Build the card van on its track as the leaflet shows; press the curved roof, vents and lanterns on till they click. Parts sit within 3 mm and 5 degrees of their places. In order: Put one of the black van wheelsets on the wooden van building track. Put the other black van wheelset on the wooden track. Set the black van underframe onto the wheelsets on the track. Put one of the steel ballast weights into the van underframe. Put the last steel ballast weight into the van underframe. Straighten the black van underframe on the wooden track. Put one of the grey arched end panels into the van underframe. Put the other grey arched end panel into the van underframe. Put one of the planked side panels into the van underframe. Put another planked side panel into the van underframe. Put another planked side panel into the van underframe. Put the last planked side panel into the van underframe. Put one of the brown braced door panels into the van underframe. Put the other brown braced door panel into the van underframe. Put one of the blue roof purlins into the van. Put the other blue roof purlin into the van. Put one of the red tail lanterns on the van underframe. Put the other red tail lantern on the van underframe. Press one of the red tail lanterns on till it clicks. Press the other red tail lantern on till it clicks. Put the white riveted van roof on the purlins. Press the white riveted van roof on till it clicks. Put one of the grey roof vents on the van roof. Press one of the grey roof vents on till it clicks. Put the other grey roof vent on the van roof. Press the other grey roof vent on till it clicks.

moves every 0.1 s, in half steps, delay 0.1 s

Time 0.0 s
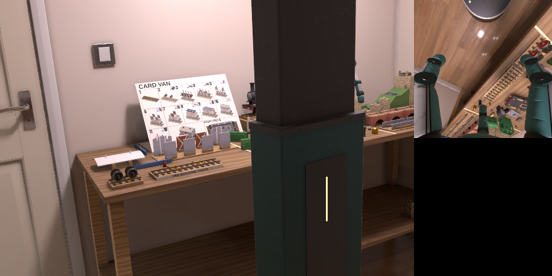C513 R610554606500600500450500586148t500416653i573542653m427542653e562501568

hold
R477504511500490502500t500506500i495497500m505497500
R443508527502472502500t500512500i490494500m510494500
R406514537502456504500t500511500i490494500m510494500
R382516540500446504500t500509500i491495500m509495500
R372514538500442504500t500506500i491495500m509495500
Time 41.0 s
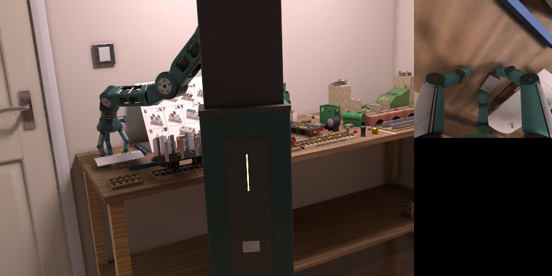C513 R402603649500600500550500413050t500468653i529517652m471517652e470534606

Rt500508497i488493496m512493496
Rt500513495i482490492m518489492
Rt500512496i483490493
Rm517490493
Rt500502499
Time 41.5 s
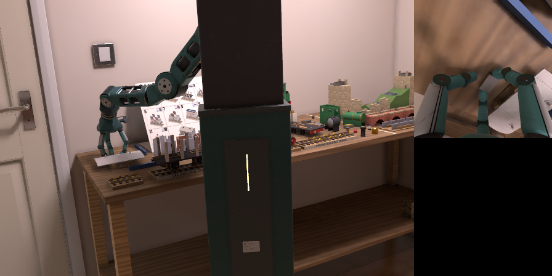C513 R402603649500600500550500413035t500482648i525515651m474515651e470534606

hold
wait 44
R500494500
R500480500e500482500
R500462500e500464500
R500448500e500454500
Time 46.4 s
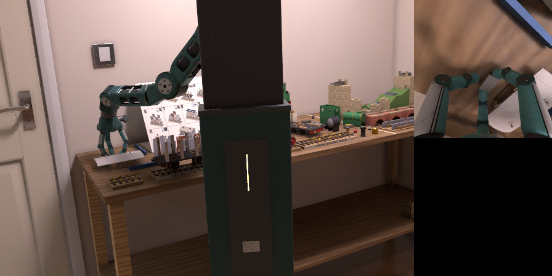C513 R402600649500600500550500413034t500483647i526515652m475515652e470531606

R502446499e502456499
R500450500e500456500
R500456500e498456501
R500464500e498456501
R500476500e498462501
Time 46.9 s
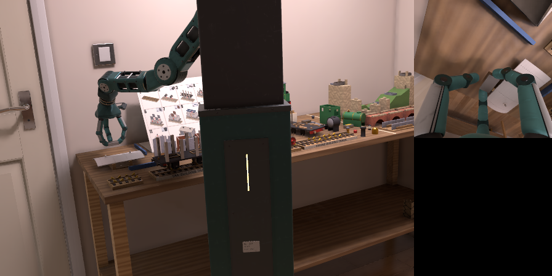C513 R402587649500600500550500413034t500483647i526515652m475515652e470519606

hold
hold
hold
hold
hold
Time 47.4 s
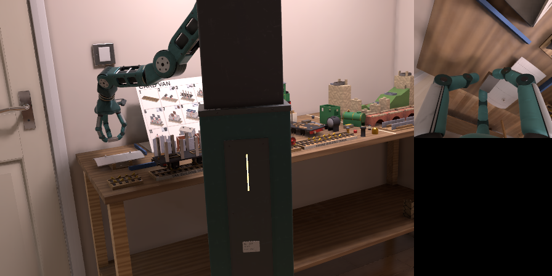C513 R402585649500600500550500413034t500483647i526515652m475515652e470517606

hold
R528490475500504500500
R559482448500508500500
R583476424500508500500
R593468415500508500500
R600468409499508498500
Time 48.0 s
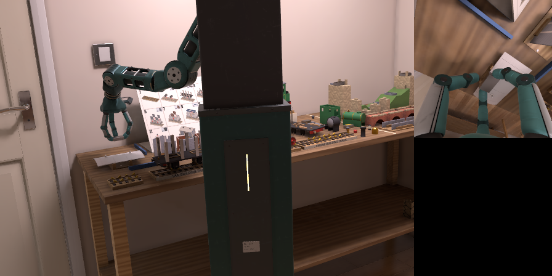C513 R414581638499600500546501411034t500483647i526515652m475515652e486531595

R600470409499508498500
R598470410499508498500
R598470410499506498500
R598470410
R600470409
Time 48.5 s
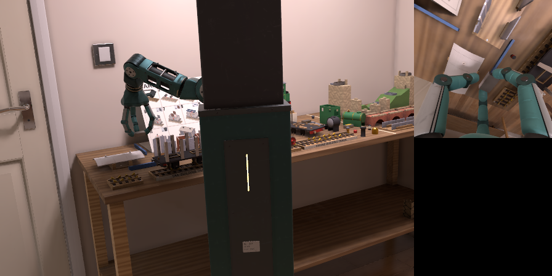C513 R440573614499600501540501408034t500483647i526515652m475515652e510539583

R600468409498498496500
R595474414498496496500
R580502428497494499500
R560532445497492499500
R534554469
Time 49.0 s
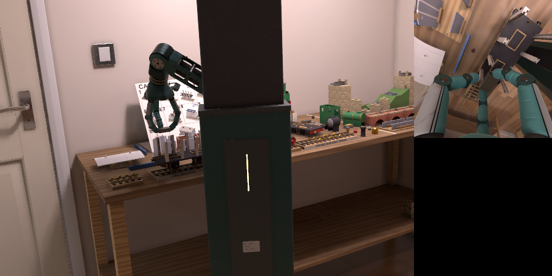C513 R463570593499600501543501410034t500483647i526515652m475515652e532540582

R512562489
R501560497
R499548498
R500528500
hold
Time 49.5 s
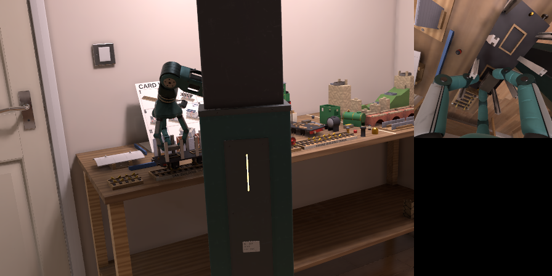C513 R466584590500600500544500410034t500483647i526515652m475515652e538539582

hold
hold
hold
hold
hold
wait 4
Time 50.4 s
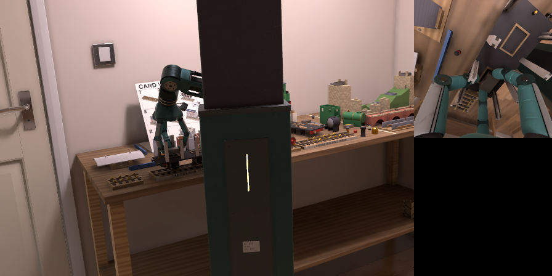C513 R466584591500600500544500410034t500483647i526515652m475515652e538539582

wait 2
R496510500494500483500
R494518501489498470500
R492516502491498478500
R496510500
R502506499499500498500
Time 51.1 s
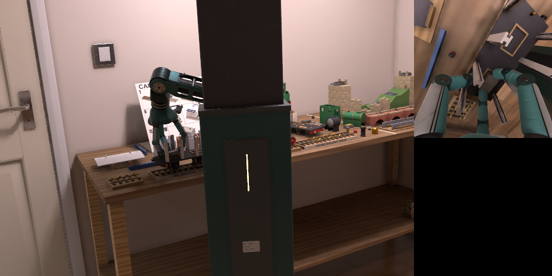C513 R465587591514599494544488411034t500483647i526515652m475515652e530540581

hold
R501502502
R497502504502500499500
R498504501504500504500
R502502499506500512500
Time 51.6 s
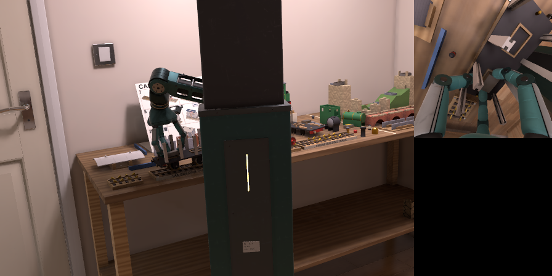C513 R464588591513599495544490411034t500483647i526515652m475515652e530540581

R504500500507500514500
R506502499507500514500
R504502500505500509500
hold
hold
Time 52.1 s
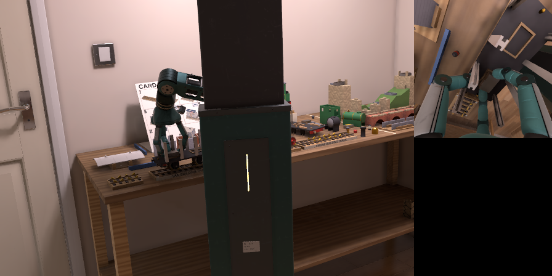C513 R465587591504600499545498411034t500483647i526515652m475515652e535539582

R500504500500500500500t500498501i485491494m515491494
Rt500492503i492495497m508496497
Rt500485504i501501500m499501500
Rt500484504i505503501m495503501
Ri505503501m494503501
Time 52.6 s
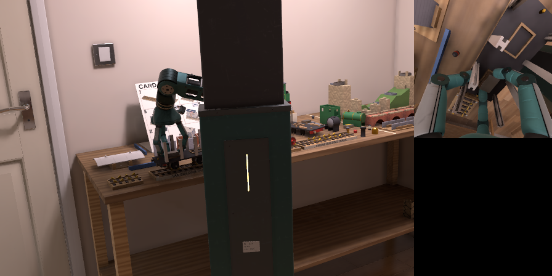C513 R465587591504600499545498411046t500470651i528516652m473515651e536539582

Rm494503502
Rm495503501
Ri501500500m499501500
hold
hold
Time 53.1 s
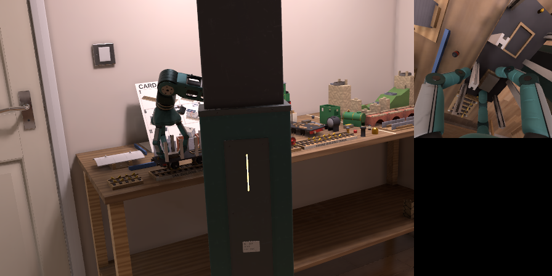C513 R465588591504600499545498411055t500465652i531518653m469518652e536539582

R500492500i499500500
R500482500
R500468500m501500500
R500462500
R500472500
